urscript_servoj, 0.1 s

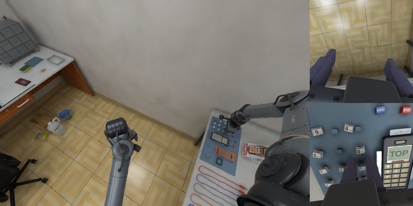R joints 6 81 -77 66 -20 13 -122, 138 -693 827, 0 1 -100, -42 91 1, 20. L joints 28 -13 -46 85 27 -115 21, 456 -81 1074, 0 0 -100, 0 -100 0, 94. Torso joints 606. Base. Camera 213 -49 1729, 43 -39 -82, -68 -74 0
servoj([0.1039, 1.4052, -1.3368, 1.1552, -0.3445, 0.2353, -2.1256]) # right
rq_move(200) # right
servoj([0.4829, -0.2187, -0.7946, 1.4754, 0.4799, -2.0110, 0.3588]) # left
rq_move(0) # left
set_torso([0.606])
set_base([0.000, 0.000, 0.0000])

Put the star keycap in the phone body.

servoj([0.1042, 1.4063, -1.3369, 1.1555, -0.3444, 0.2356, -2.1258]) # right
rq_move(230) # right
set_base([0.000, 0.000, 0.0001])
